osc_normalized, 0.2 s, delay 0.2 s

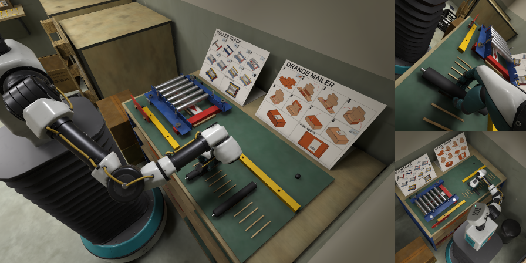R 398 -442 35, 0 0 -100, 9 100 0, 22, tips 15 29 124, 24 65 125, 6 66 125, -10 40 63, -21 39 57. Base. Camera 93 -818 757, 40 56 -73, 77 -64 -6

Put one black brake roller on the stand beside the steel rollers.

[0.086, 0.140, 0.197, 0.030, -0.005, -0.001, 0.85, 0.000, 0.000, 0.000, 0.000, 0.000, 0.000, 0.000, 0.000, 0.000, 0.001, 0.005, -0.015, -0.004, 0.000, -0.008, 0.000, 0.000, 0.000]
